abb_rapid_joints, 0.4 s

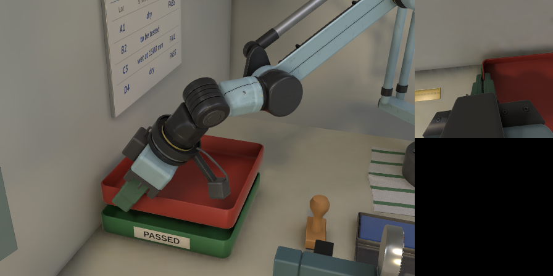R joints 0 50 120 -29 67 46, 592 -100 974, 38 -45 -81, -67 -74 10, 7. Camera 760 482 1374, -41 -79 -45, -89 46 1
MoveAbsJ [0.4,50.3,119.5,-29.0,67.1,45.7], vmax, fine, tool0;
g_MoveTo 6.7;

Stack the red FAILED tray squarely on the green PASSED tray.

MoveAbsJ [0.4,53.2,120.4,-28.6,67.5,45.6], vmax, fine, tool0;
g_MoveTo 0.0;
